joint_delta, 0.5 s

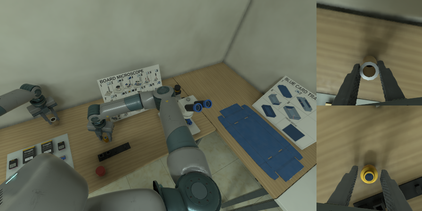R joints 80 13 -102 97 -102 77 -73, 545 17 34, 0 0 -100, -36 -93 0, 48. L joints 85 31 -109 60 97 -69 58, 750 317 45, 0 0 -100, 49 -87 0, 36. Torso joints 747. Base. Camera 48 -98 909, 59 -24 -77, -29 -96 8

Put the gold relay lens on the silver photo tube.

R511502507508511509502452 L508507502513500495505490 B500500500
